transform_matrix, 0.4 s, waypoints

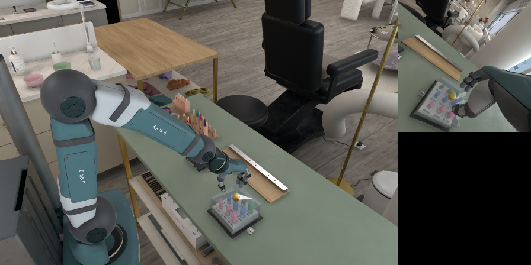R 474 68 163, 1 1 -100, 99 12 1, 44, tips 15 17 124, 24 76 125, 7 76 125. Camera 160 -538 870, 26 76 -59, 94 -33 -1
matrix: -0.119 0.993 0.007 0.474 0.993 0.119 0.006 0.068 0.005 0.007 -1.000 0.163; gripper: 0.044; thumb: 0.015 0.017 0.124; index: 0.024 0.076 0.125; middle: 0.007 0.076 0.125

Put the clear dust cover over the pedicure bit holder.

matrix: -0.121 0.993 -0.001 0.472 0.993 0.121 0.004 0.067 0.004 -0.001 -1.000 0.165; index: 0.023 0.077 0.125; middle: 0.007 0.077 0.125
